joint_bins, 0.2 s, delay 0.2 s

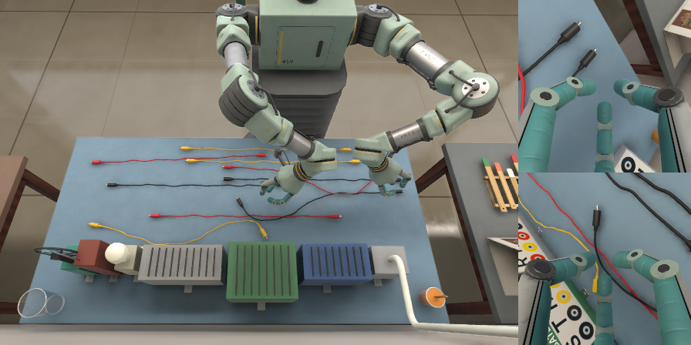R joints 105 -3 -131 91 129 -104 25, 489 -104 91, 12 -60 -79, -3 79 -61, 23, tips 0 -20 146, 17 10 146, -17 10 146. L joints 102 33 -129 116 110 -116 27, 461 323 90, 14 62 -77, 6 77 64, 23, tips 0 20 147, 17 -10 147, -17 -10 147. Torso joints 373. Base. Camera 855 -143 1007, -44 1 -90, 0 100 1

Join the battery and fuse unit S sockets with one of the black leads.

120 129 132 122 130 117 130 42 128 128 128 128 128 128 128 128 128 123 126 130 123 133 124 130 42 128 128 128 128 128 128 128 128 128 127 128 128 128
